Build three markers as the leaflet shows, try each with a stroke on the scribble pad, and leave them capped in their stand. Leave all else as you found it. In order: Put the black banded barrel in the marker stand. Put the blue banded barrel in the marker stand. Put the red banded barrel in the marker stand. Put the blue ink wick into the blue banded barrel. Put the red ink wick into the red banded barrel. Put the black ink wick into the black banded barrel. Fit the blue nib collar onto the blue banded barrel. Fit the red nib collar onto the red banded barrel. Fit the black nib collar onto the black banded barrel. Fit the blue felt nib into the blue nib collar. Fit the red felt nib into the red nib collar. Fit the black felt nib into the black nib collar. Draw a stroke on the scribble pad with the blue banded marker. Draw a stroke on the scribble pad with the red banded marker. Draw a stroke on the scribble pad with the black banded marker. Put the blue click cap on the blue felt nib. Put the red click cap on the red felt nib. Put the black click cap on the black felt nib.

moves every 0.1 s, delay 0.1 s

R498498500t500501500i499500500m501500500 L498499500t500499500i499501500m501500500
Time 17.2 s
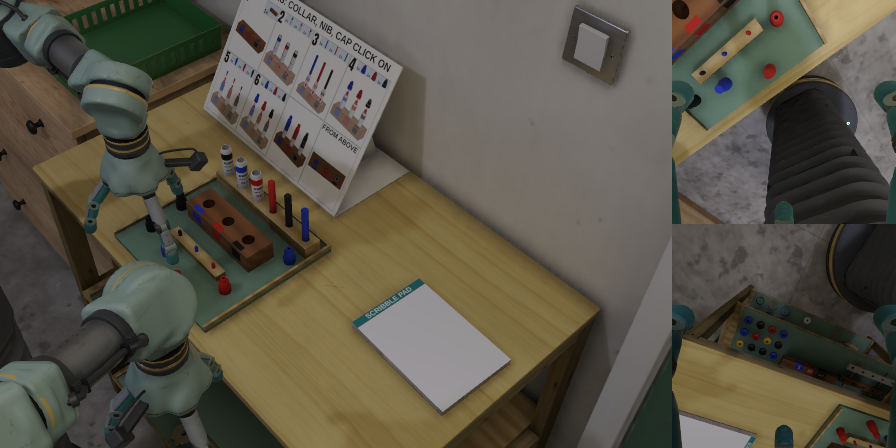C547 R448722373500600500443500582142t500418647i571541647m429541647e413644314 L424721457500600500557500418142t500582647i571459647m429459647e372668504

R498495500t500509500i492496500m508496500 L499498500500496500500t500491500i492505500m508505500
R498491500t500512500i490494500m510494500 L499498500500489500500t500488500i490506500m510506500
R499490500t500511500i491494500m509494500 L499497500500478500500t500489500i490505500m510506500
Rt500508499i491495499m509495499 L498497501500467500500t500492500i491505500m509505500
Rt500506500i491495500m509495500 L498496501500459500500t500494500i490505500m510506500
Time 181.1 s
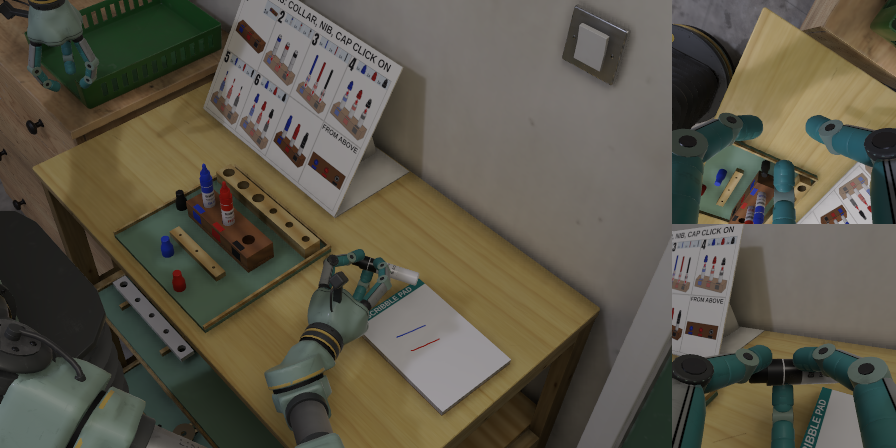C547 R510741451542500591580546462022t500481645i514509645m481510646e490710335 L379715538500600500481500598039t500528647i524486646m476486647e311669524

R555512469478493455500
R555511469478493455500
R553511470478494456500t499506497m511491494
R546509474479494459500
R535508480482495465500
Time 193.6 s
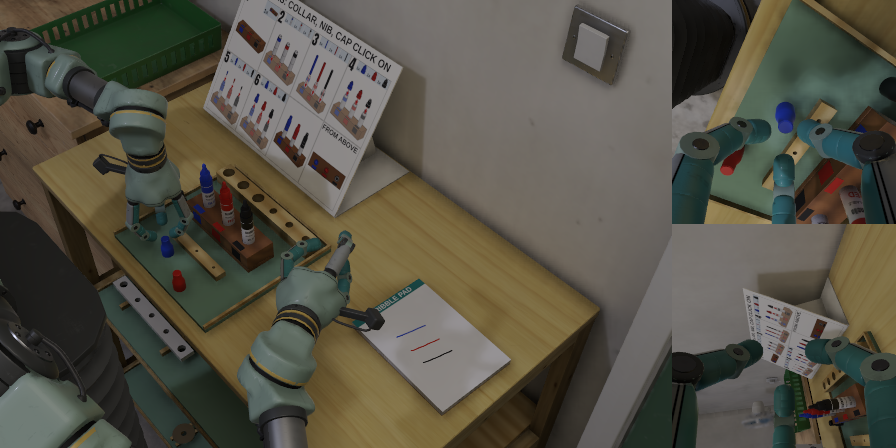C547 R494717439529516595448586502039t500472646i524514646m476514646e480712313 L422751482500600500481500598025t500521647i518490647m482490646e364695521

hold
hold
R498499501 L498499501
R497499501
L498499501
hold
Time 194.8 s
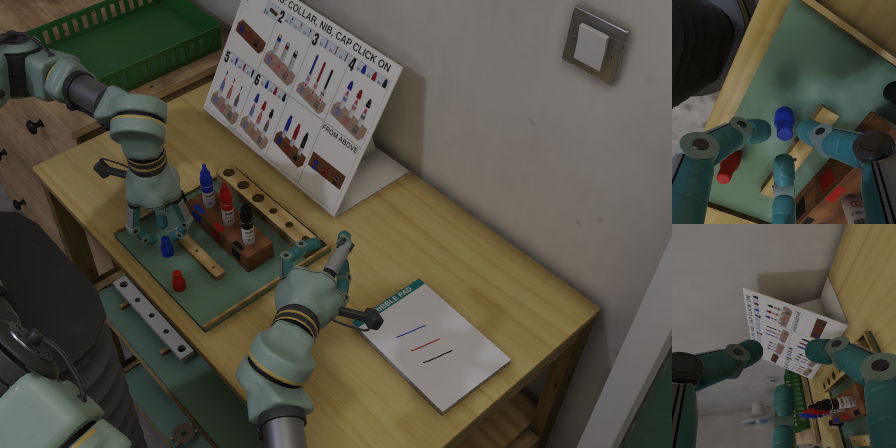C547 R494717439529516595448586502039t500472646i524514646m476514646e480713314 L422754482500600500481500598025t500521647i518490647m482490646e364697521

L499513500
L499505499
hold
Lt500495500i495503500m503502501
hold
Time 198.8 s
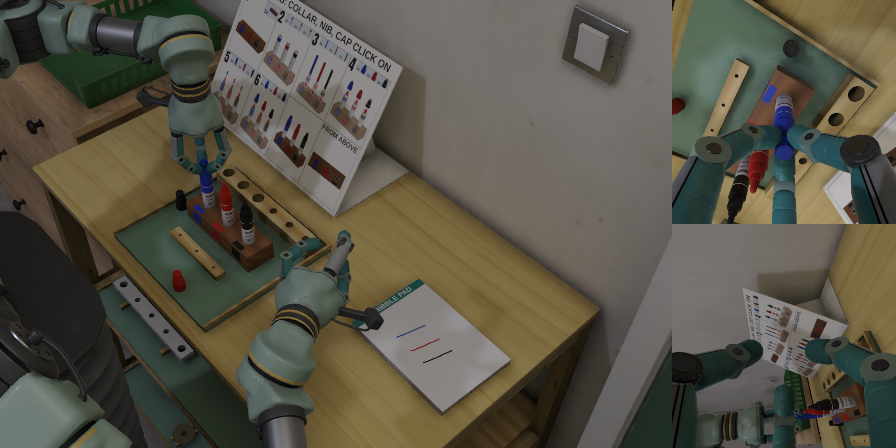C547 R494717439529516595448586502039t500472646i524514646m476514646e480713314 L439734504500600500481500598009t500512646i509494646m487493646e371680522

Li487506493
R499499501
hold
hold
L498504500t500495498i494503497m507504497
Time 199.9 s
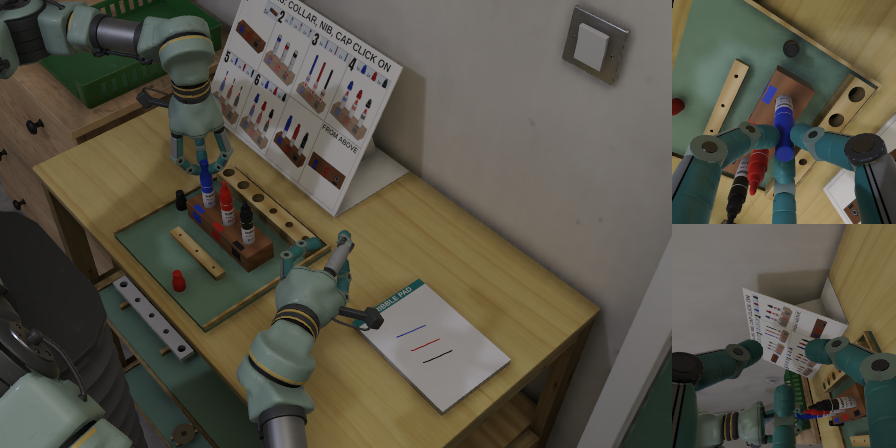C547 R494717440529516595448585502039t500472646i524514646m476514646e480713314 L439734504500600500481500598014t500515646i511493646m485492646e371680522

L498481498i505498501m499499500
L497479494
L496484487
L493498475
L491513463
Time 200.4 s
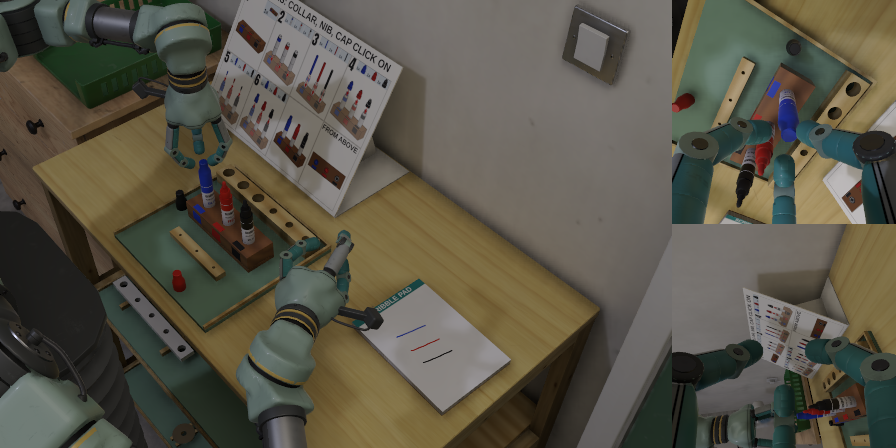C547 R494717439529516595448586502039t500472646i524514646m476514646e480713314 L438728502500600500481500598024t500520646i517490646m482490646e371676522

L488524454
L487529449
L487530448
L487530447t500501500
L487528450
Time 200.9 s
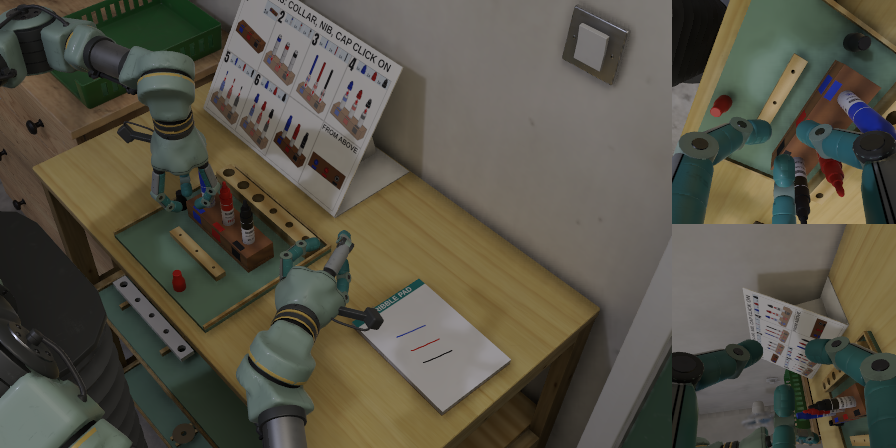C547 R494717439529516595448586502039t500472646i524514646m476514646e480713314 L434738482500600501481499598024t500520646i517490646m482490646e375685519

L488527454
L491523466
L493519478
L496511490
hold
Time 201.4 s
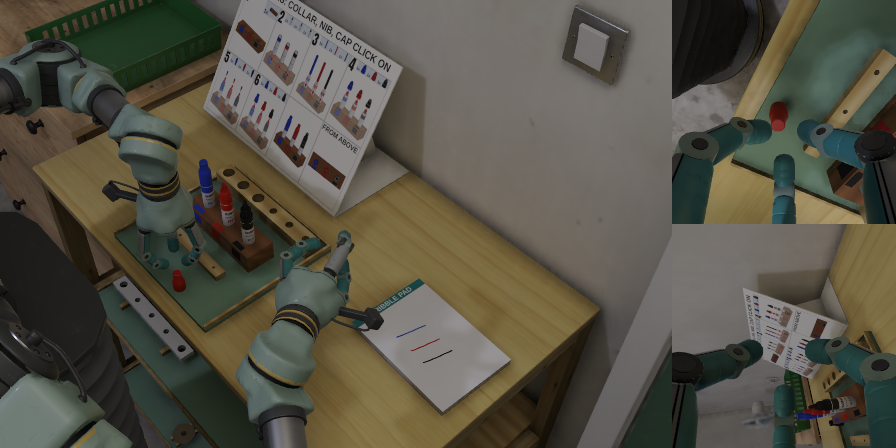C547 R494717439529516595448586502039t500472646i524514646m476514646e480713314 L430749464500600501481499598025t500521646i517490646m482490646e381696514

hold
hold
L499507500
L500514500
L500520500
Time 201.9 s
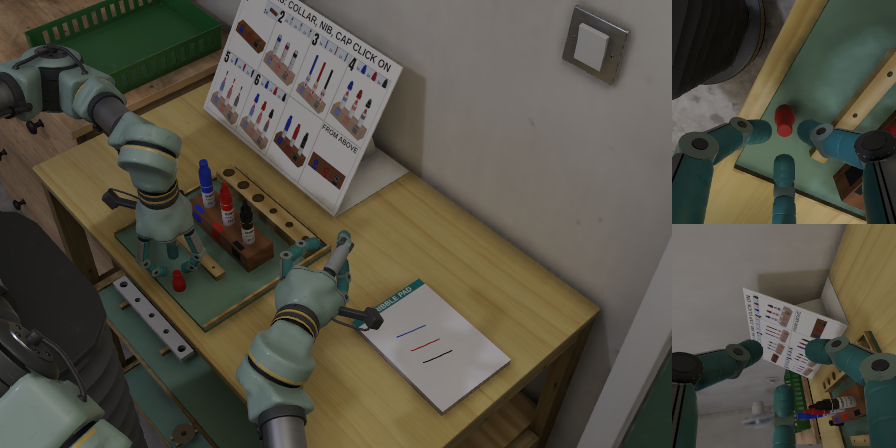C547 R494717439529516595448586502039t500472646i524514646m476514646e480713314 L429752463500600500481500598025t500521646i517490646m482490646e381698513

L500519500
L499513499
hold
hold
Lt500497500i497502500m502501500
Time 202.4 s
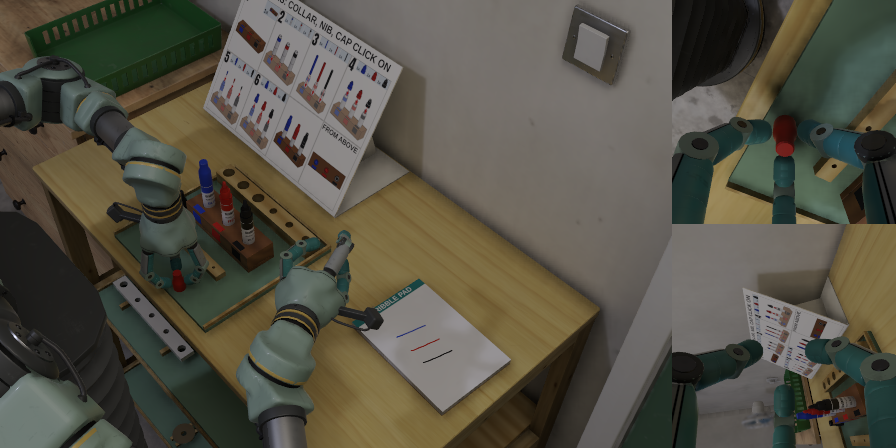C547 R494717439529516595448586502039t500472646i524514646m476514646e480713314 L430759463500600500481500598025t500521646i517490646m482490646e380702512

Lt500496500i496502500m503502500
Lt500496500i496502500
Lt500496500i496502500m503502500
Lt500496500i496502500m503502500
Lt500496500i496502500m503502500
Lt500496500i496503500m503502500
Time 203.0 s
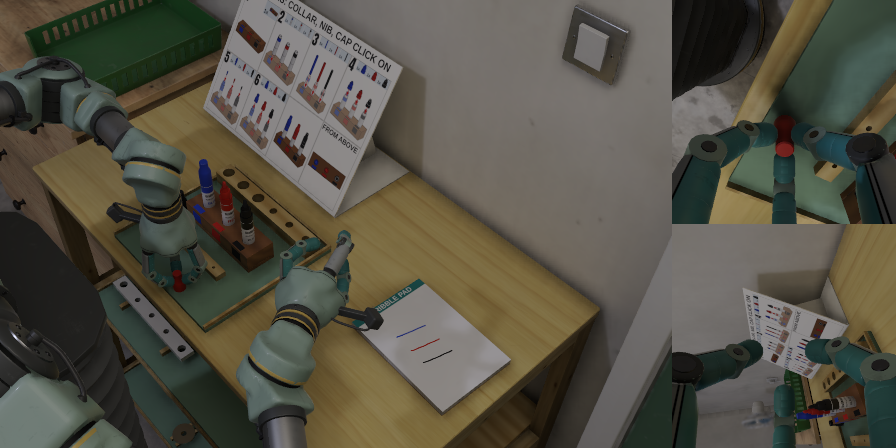C547 R494717439529516595448586502039t500472646i524514646m476514646e480713314 L430759463500600500481500598014t500515646i512493647m486492646e380702512

Lt500499500i499501499m501500500
Lt500496498i494504496m505503497
Lt500492495i489507493m510506494
Lt500489494i486508491m513507492
Li487508492m512507493
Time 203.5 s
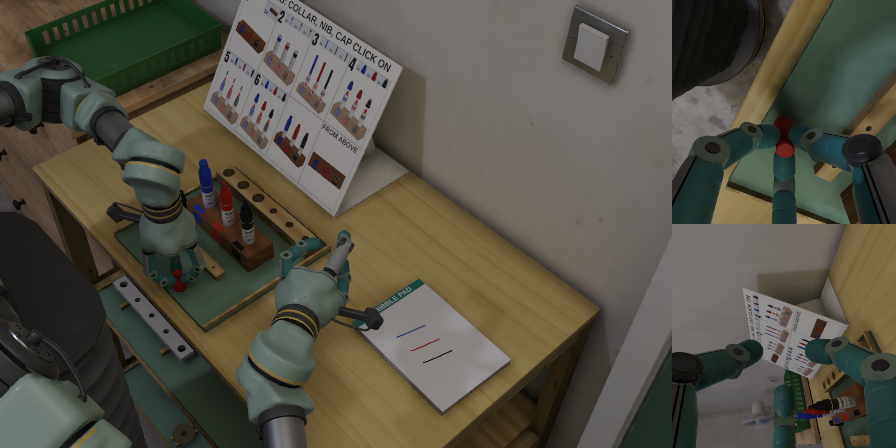C547 R494717439529516595448586502039t500472646i524514646m476514646e480713314 L430759463500600500481500598010t500513646i510494646m488493646e380702512

hold
hold
L499489500
L499478501
L502461504
L505451510
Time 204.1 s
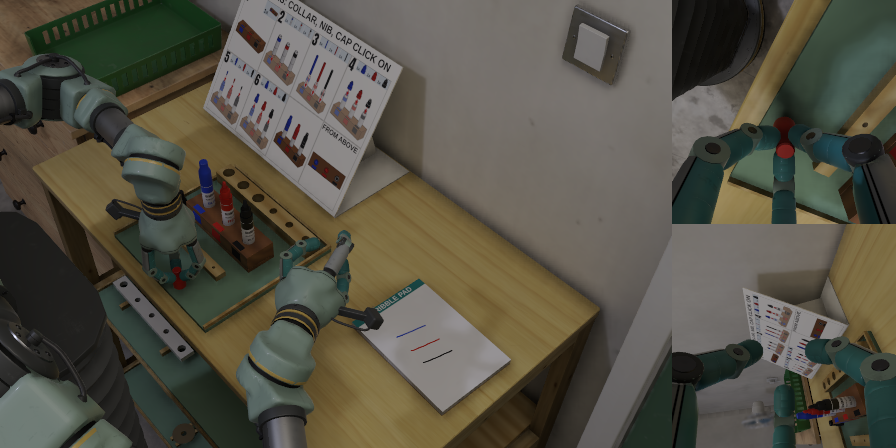C547 R494717439529516595448586502039t500472646i524514646m476514646e480713314 L430754463500600500481500598009t500513646i509494646m488493645e381698513

L513449522
L520454534
L525459543i489509493m511507494
L528462547
L527464546
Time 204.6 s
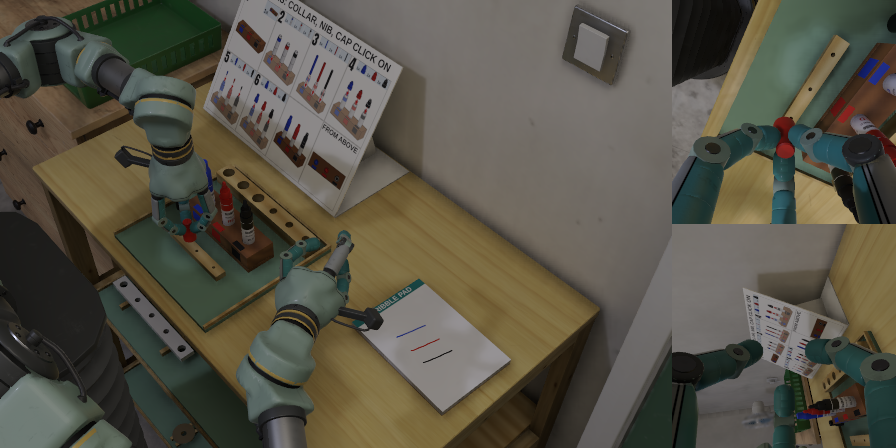C547 R494717439529516595448586502039t500472646i524514646m476514646e480713314 L438734476500600500481500598009t500513646i510494646m488493645e381681517

L525468543
L520477534
L514487524
L507495513
hold
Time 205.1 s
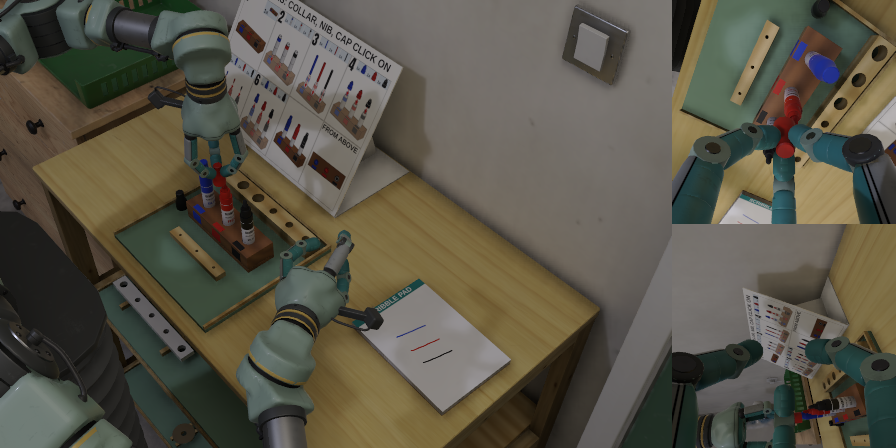C547 R494717439529516595448586502039t500472646i524514646m476514646e480713314 L448724491500600500481500598009t500513646i510494646m488493645e382673516

hold
hold
hold
L498504500e500509499
L498510500
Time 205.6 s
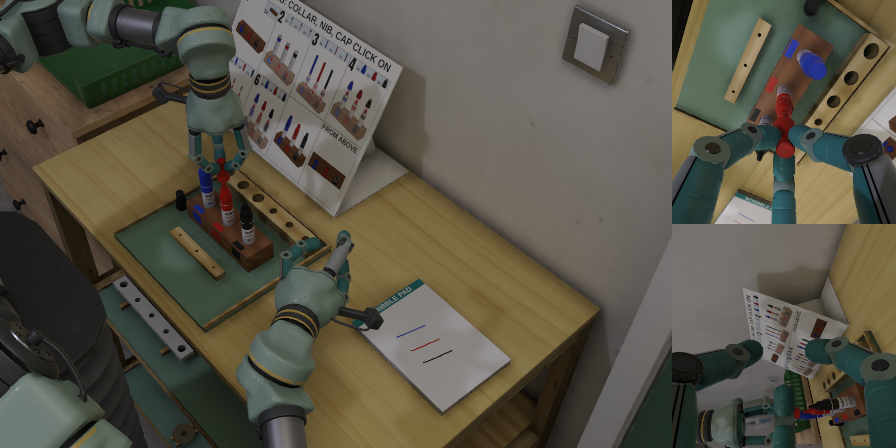C547 R494717439529516595448586502039t500472646i524514646m476514646e480713314 L448724493500600500481500598009t500513646i510494646m488493645e382673516

L498515500
L498517500
L498517500
L498516500i490509493m510508494
L498513500
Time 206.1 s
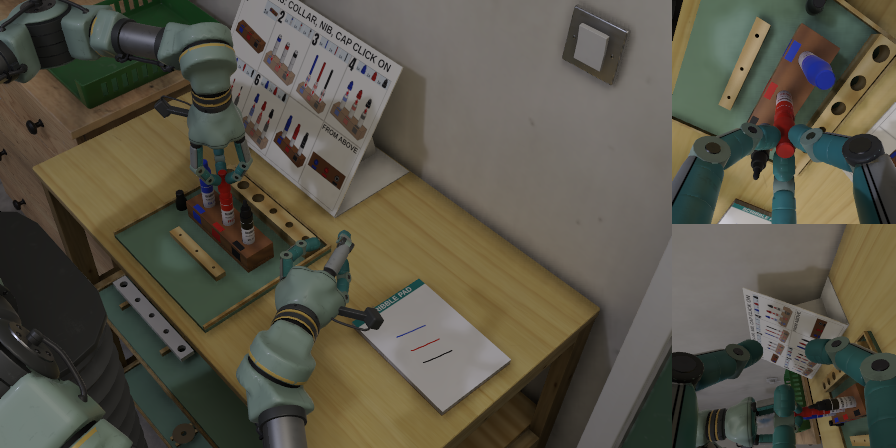C547 R494717439529516595448586502039t500472646i524514646m476514646e480713314 L448731493500600500481500598009t500513646i510494646m488493645e382678516

L498511500
L499510499
L499510500
hold
hold
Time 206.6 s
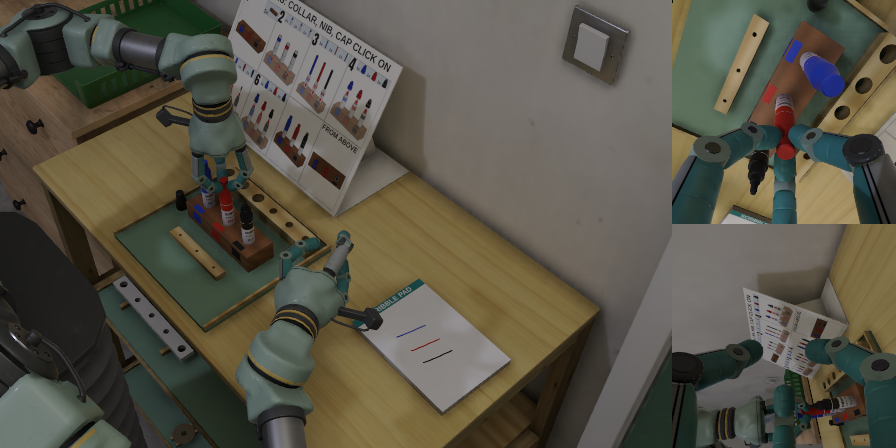C547 R494717439529515595448586502039t500472646i524514646m476514646e480713314 L448735492501600500481500598009t500513646i510494645m488494645e382681516

hold
L498504500t500492496i493507496m507505496
L498500500t500497499i497502499m503502499
L498498500t500501500i501500500m499500500
L498497500t500502500i502499500m498499500
Lt500503500i503499500m497499500
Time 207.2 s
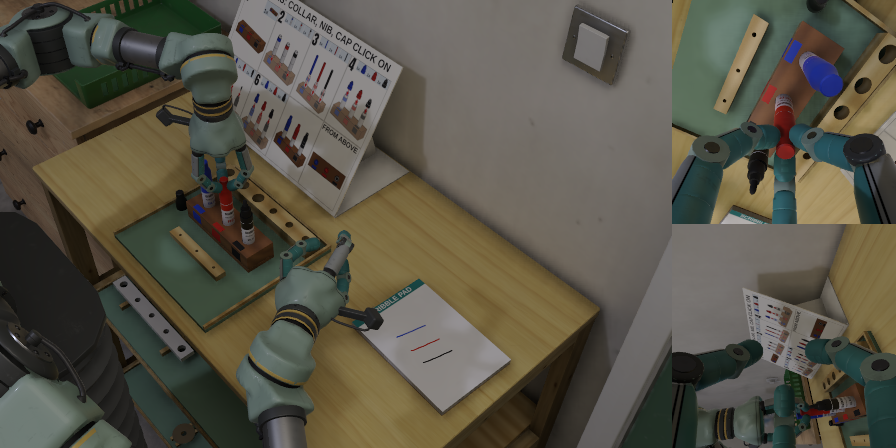C547 R494717440529516595448585502039t500472646i524514646m476514646e480713314 L448734493500600500481500598012t500514646i511493646m487493645e382681516

L498496499t500504500i503498500m497498500
L498489499
L497480500500499500500t500503500i504498500
L494475503500496500500m499499501
L488476508500491500500m499499501
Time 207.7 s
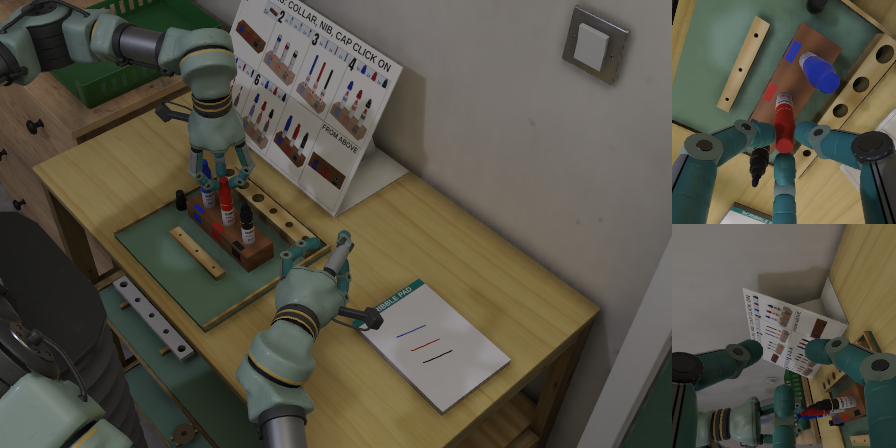C547 R494717439529516595448586502039t500472646i524514646m476514646e480713314 L448731492500600500481500598020t500519646i514491646m484492645e382679516

L476484518500481500500i502499501m499499501
L464493527500472500500
L455499534500464500500t500501501
L453501535500462500500m499499500
L458504531500465500500
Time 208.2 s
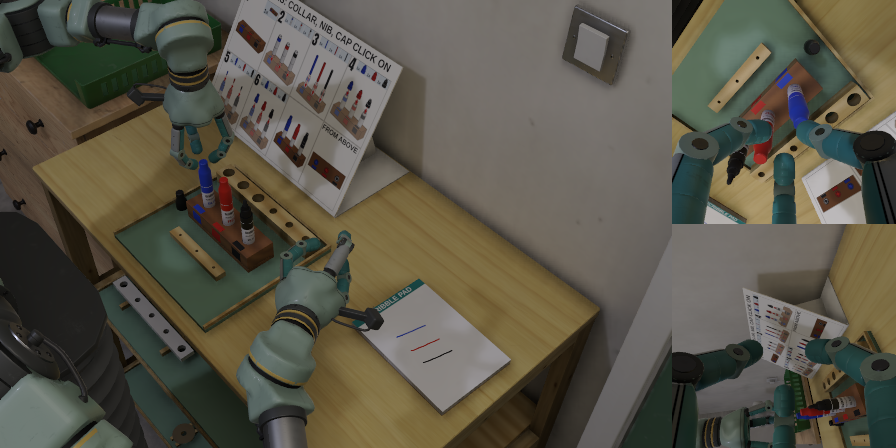C547 R494717439529516595448586502039t500472646i524514646m476514646e480713314 L437725501500600500451500587024t500520646i517490647m483491646e371677522

L467509524500472500500
L480524514500483500500
L490539506
L497550501
L499551500
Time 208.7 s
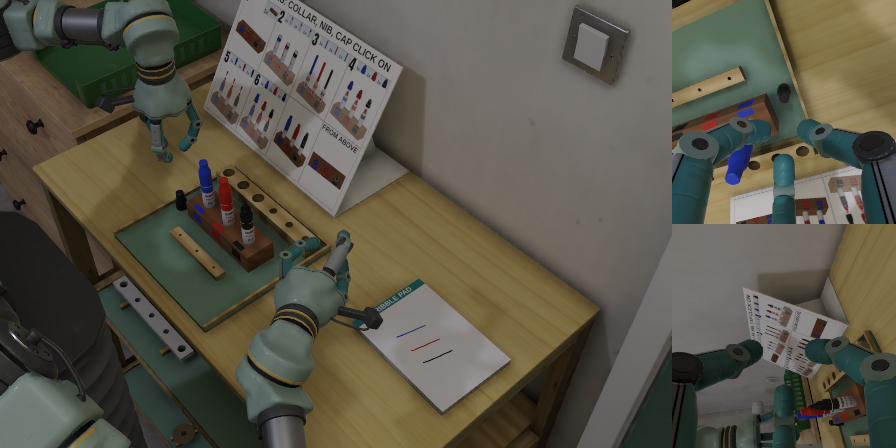C547 R494717439529516595448586502039t500472646i524514646m476514646e480713314 L424733511500600500422500562025t500521647i517490647m482490646e356684526

L499541500
L499529499
L499515499
hold
hold
